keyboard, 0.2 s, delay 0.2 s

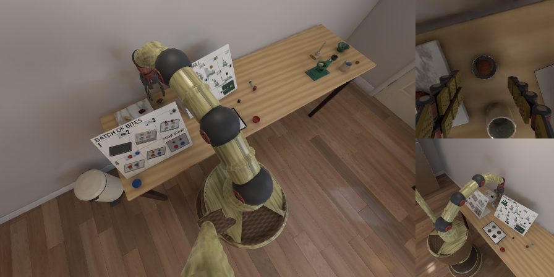R -324 842 680, 0 100 0, 95 0 32, 66. Base. Camera 930, 0 91 40, 100 0 0

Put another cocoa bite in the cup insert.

> a2 f21 w4 x4
